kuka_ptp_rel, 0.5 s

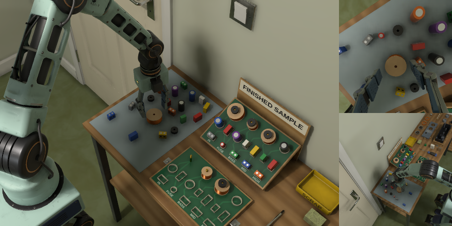R joints -27 45 -19 106 25 33 97, 501 100 62, 0 0 -100, 97 -25 0, 70. Torso joints 391. Base. Camera -57 -614 1131, 42 48 -77, 74 -67 -1

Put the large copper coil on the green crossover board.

PTP_REL {A1 1.22, A2 3.54, A3 1.58, A4 -0.84, A5 1.33, A6 -2.71, A7 -1.09}
GRIP(30.3)
